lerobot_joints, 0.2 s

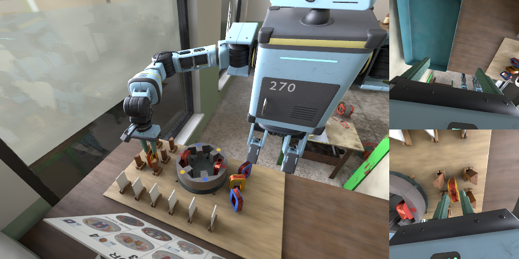R joints 81 73 -76 91 -96 84 11, 441 -498 957, 0 0 -100, 12 -99 0, 28. L joints 116 45 -77 70 -88 115 -154, 530 371 1229, 0 0 -100, 0 -100 0, 110. Torso joints 498. Base. Camera 840 -101 1474, -71 -33 -63, -39 92 -5
{"right_j1.pos": 81.3, "right_j2.pos": 72.8, "right_j3.pos": -76.2, "right_j4.pos": 90.8, "right_j5.pos": -96.4, "right_j6.pos": 84.0, "right_j7.pos": 10.7, "right_grip.pos": 25, "left_j1.pos": 115.9, "left_j2.pos": 45.4, "left_j3.pos": -76.6, "left_j4.pos": 70.2, "left_j5.pos": -88.2, "left_j6.pos": 114.8, "left_j7.pos": -153.7, "left_grip.pos": 100, "t1.pos": 498.0, "forward.pos": 0.0, "left.pos": 0.0, "turn_left.pos": 0.0}

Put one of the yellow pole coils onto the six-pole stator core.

{"right_j1.pos": 83.1, "right_j2.pos": 73.0, "right_j3.pos": -79.9, "right_j4.pos": 90.8, "right_j5.pos": -96.0, "right_j6.pos": 81.8, "right_j7.pos": 10.9, "right_grip.pos": 25, "left_j1.pos": 116.2, "left_j2.pos": 45.5, "left_j3.pos": -76.5, "left_j4.pos": 70.4, "left_j5.pos": -88.2, "left_j6.pos": 115.0, "left_j7.pos": -153.6, "left_grip.pos": 100, "t1.pos": 497.0, "forward.pos": 0.1, "left.pos": 0.0, "turn_left.pos": 0.0}
